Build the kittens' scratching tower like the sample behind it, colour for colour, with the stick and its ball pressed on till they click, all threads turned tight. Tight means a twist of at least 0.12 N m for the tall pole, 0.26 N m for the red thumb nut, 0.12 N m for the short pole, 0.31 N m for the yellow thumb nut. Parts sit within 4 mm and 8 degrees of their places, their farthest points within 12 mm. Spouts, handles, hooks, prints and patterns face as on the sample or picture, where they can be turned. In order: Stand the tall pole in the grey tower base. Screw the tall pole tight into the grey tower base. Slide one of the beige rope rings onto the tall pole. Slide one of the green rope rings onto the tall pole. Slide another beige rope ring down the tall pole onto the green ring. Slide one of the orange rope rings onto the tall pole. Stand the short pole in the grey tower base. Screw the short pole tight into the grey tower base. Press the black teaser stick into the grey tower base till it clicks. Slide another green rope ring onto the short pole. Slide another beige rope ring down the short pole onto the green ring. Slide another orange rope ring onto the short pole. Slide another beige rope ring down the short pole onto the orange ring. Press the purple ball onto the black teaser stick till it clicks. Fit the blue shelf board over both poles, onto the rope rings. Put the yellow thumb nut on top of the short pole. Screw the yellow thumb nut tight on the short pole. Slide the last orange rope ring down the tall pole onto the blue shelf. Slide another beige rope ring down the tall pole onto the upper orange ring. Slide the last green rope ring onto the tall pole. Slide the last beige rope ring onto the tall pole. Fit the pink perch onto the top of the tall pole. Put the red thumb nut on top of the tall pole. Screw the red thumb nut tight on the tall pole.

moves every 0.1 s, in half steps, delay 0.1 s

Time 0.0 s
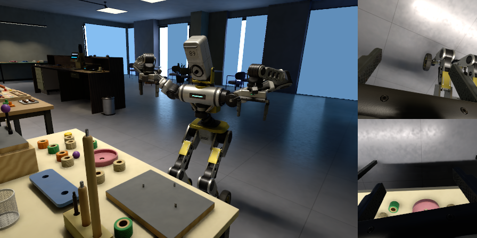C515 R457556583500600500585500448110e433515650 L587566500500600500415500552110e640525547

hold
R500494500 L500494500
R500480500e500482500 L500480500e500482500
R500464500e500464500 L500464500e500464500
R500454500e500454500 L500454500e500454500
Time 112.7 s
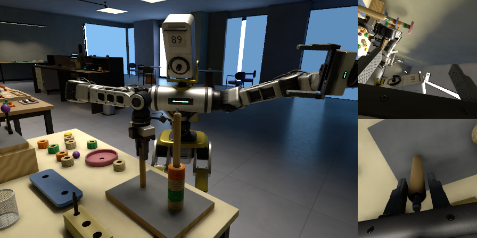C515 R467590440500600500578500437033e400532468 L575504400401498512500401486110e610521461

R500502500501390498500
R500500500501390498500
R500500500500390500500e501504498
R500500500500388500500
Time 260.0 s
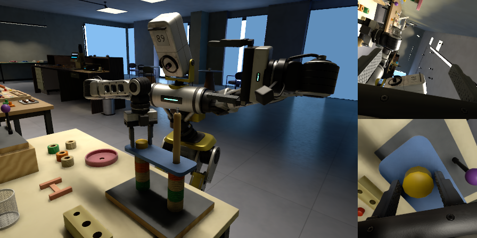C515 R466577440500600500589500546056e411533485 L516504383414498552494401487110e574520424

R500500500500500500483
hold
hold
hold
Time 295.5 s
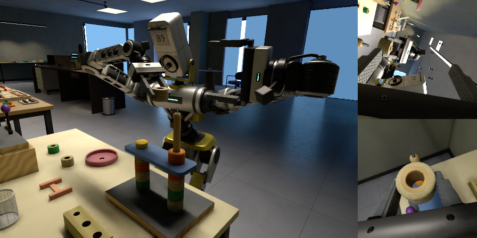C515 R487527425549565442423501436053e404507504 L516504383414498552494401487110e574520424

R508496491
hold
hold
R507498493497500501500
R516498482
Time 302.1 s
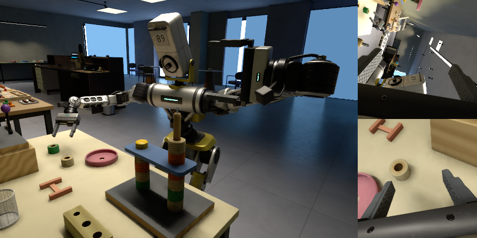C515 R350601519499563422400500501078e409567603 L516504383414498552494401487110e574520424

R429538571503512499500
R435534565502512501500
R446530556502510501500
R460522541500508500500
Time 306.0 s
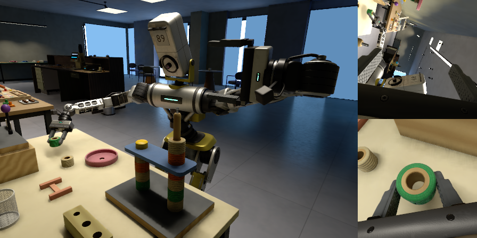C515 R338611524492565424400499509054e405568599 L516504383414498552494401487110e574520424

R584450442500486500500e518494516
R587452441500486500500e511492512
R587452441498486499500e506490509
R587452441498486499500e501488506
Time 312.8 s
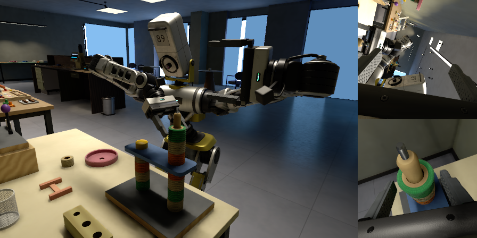C515 R498554413550564441424500435072e417509491 L516504383414498552494401487110e574520424

R435492558
R426510557
R418530555e429518564
R414540554e430526569
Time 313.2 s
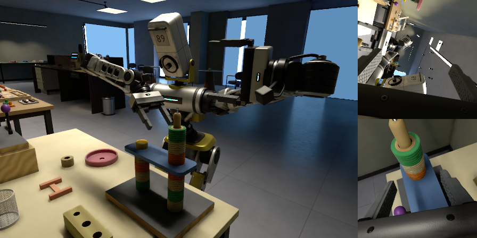C515 R483553425550564441424500435072e404508503 L516504383414498552494401487110e574520424

R411544555e431536575
R411544555e433546580
R413544556e440550583
R413544556e449554588
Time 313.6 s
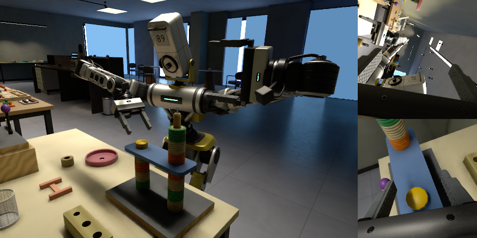C515 R464562437550564441424500435072e389515519 L516504383415498552494401487110e574520424

R413542556e457558594
R413544556e467560597
R411544555
R412542553
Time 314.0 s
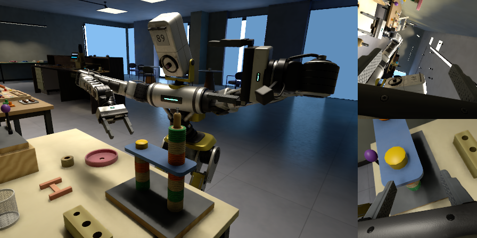C515 R443573451550564441424500436072e379531545 L516504383414498552494401487110e574520424

R414542554
R413542556502498501506
R411542555
R411542555
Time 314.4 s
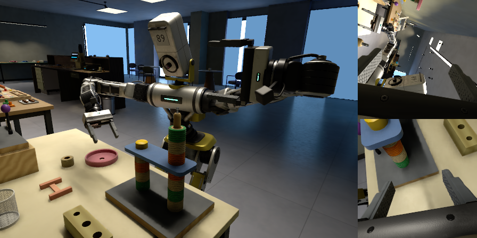C515 R426581461550564442424501435078e379540560 L516504383414498552494401487110e574520424

R411542555
R411542555
R413544556
R413544556
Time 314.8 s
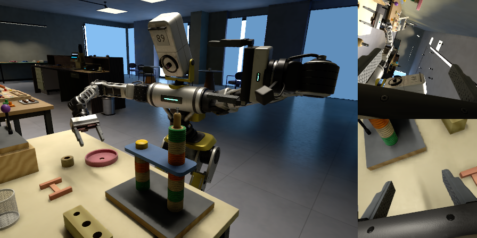C515 R404591475550564442424500435078e385546578 L516504383414498552494401487110e574520424

R412542553
R412542553
R413544556
R413544556
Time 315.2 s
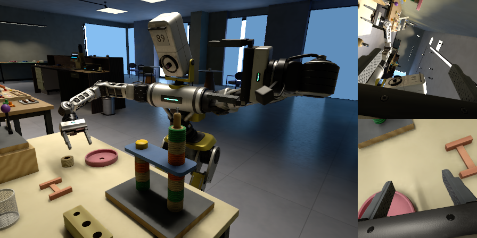C515 R385600487550564442424500435078e387547582 L516504383414498552494401487110e574520424

R414542554
R416540551
R426536546
R440530538
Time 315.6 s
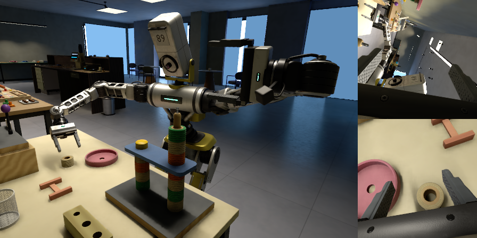C515 R369608497550564442424500435078e386547581 L516504383414498552494401487110e574520424

R458520525
R474512515
R489506507
hold
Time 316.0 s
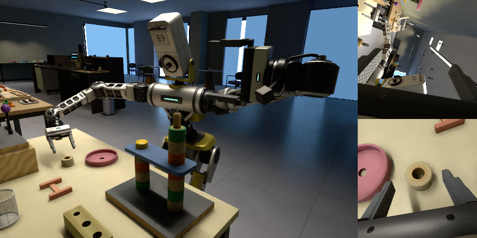C515 R361612502550564442424500435078e384548577 L516504383414498552494401487110e574520424

hold
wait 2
R504510493
R510522488
R517536480500502500500
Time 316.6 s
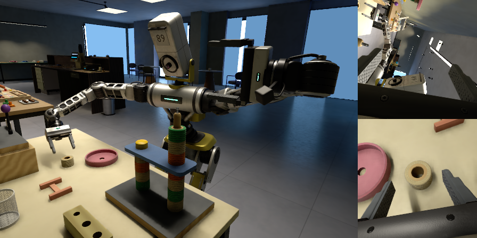C515 R362612501550564442424500435078e384548576 L516504383414498552494401487110e574520424

R520542475
R519542477
R517536480
R514528485
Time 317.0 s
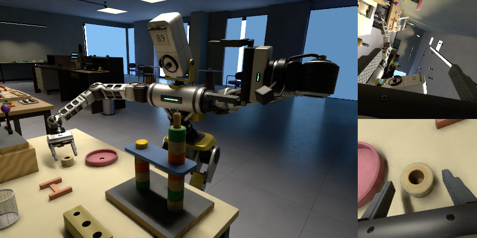C515 R365621497549564441424500436078e383549573 L516504383414498552494401487110e574520424

R509518489
R506510494
hold
hold
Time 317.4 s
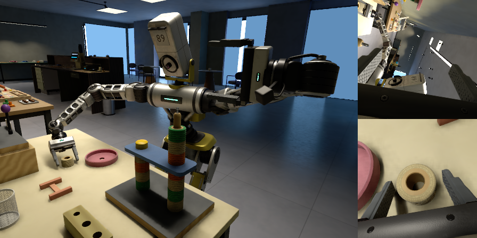C515 R368625494549564442424500436078e382551571 L516504383414498552494401487110e574520424

R497500501500500500460
R497500501500500500460
R500500500500500500460
R500500500500500500490
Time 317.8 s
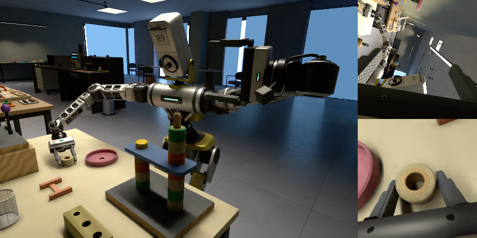C515 R368625494549564442424500436055e382551570 L516504383414498552494401487110e574520424

R500500500500500500490
R500500500500500500490
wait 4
R500486500
R503472499
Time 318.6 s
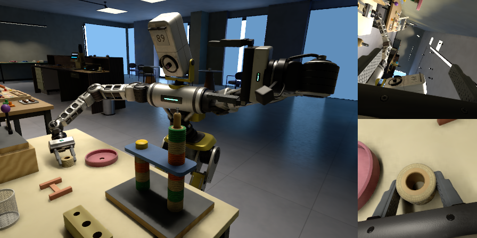C515 R368625494549564442424500436055e382551571 L516504383414498552494401487110e574520424

R511452493
R524436484
R543430473498498499500
R561434463
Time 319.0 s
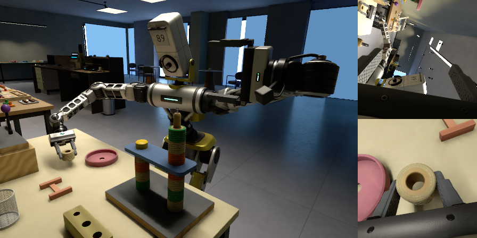C515 R371614492549564442423500436055e384549575 L516504383414498552494401487110e574520424

R573440456500498500500
R578440452500498500500
R578440452
R579442453498498499500
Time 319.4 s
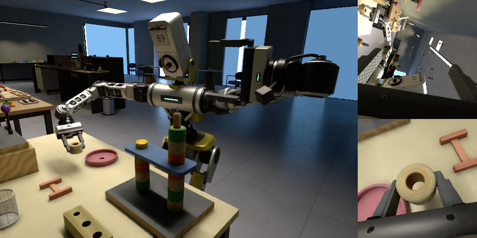C515 R387601482550564442425500434055e385547579 L516504383414498552494401487110e574520424

R579440453498496499500
R580440451
R579442450500498500500
R578442452e483484459 Le500500500
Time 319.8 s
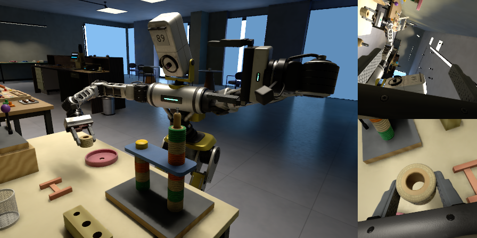C515 R404588472551564443426500433055e384546576 L516504383414498552494401487110e574520424

R579440453500498500500
R579440453
R579442453501498498500
R578440452499498497500
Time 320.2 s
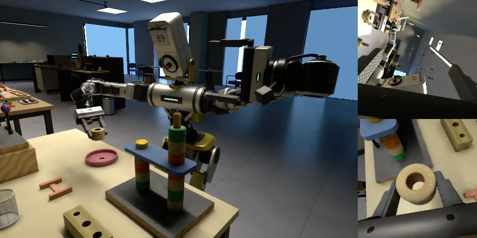C515 R421575462552565444427499432055e380542565 L516504383414498552494401487110e574520424

R579442453
R579442453500498500500
R579440450e504448419
R578440452498498499500
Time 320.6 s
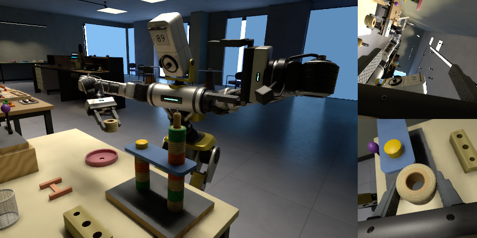C515 R438563451553565445428500431055e378535549 L516504383414498552494401487110e574520424

R579442453498498499500
R578442452
R578440452500498500500
R579440453
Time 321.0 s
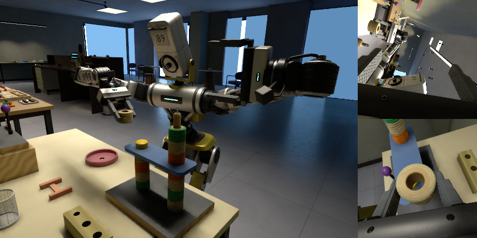C515 R455550441554564445429500430055e382524531 L516504383414498552494401487110e574520424

R579442453500498500500e549446429
R578440452498498499500e556448434
R577440454498498499500
R575444455
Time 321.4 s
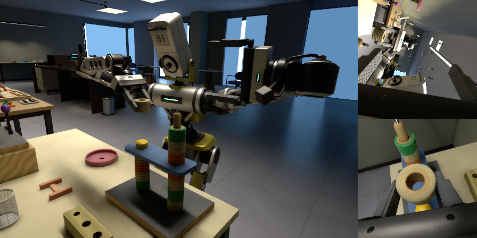C515 R473537431554564446430500429055e393513515 L516504383414498552494401487110e574520424

R565452461500498500500
R553460469
R534474479
R520484487498500499500
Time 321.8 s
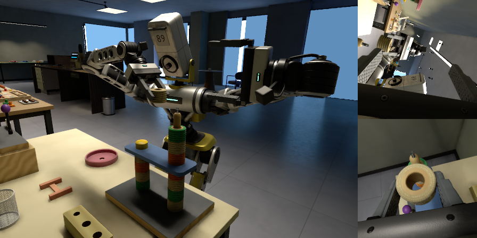C515 R486528423555565447431500428055e405506504 L516504383414498552494401487110e574520424

R509492494
hold
R500498500
hold
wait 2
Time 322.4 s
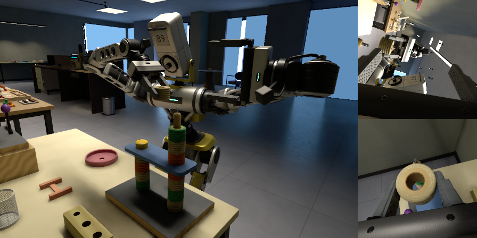C515 R488526422555564447431500428055e408505502 L516504383414498552494401487110e574520424

R508500491
R519502481
R534502469
R542502460
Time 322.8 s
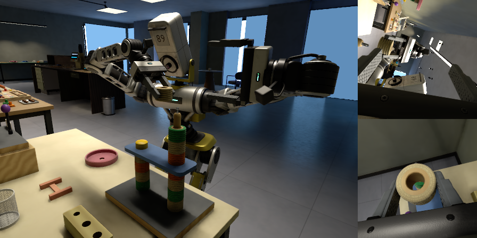C515 R490527419555564447431500428055e410505500 L516504383414498552494401487110e574520424

R546504458
R541508462
R528520475
R512532489
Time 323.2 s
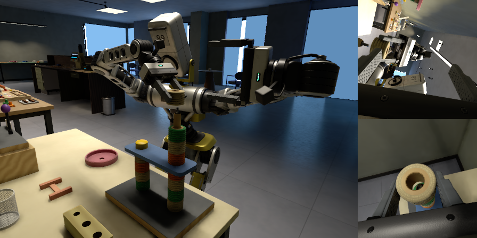C515 R499528411555564447431500428055e419506492 L516504383414498552494401487110e574520424

R504540498
R500546500
R500556500e490512496
R500560500e490512496
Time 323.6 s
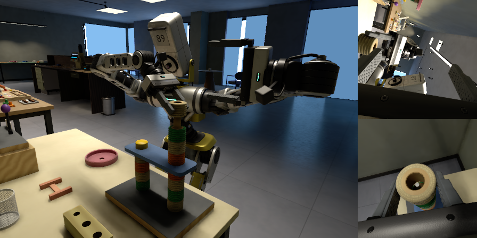C515 R500537410555564447431500428055e419508490 L516504383414498552494401487110e574520424

R499544502e495510497
R499526502e497506498
Re498502499
R500502500
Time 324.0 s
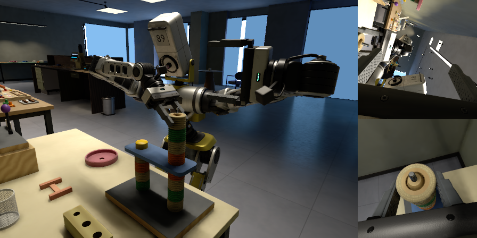C515 R500546410555564447431500428055e418510489 L516504383414498552494401487110e574520424

R500500500500498500500
hold
hold
R498500499500500500518
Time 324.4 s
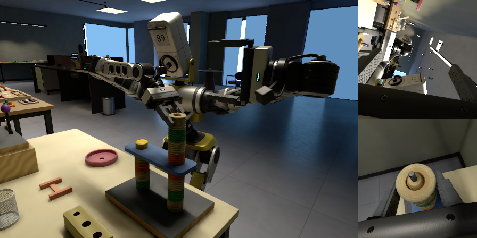C515 R500546410556564447431500427055e418511489 L516504383414498552494401487110e574520424

hold
R500500500
hold
R499500502
R493494507
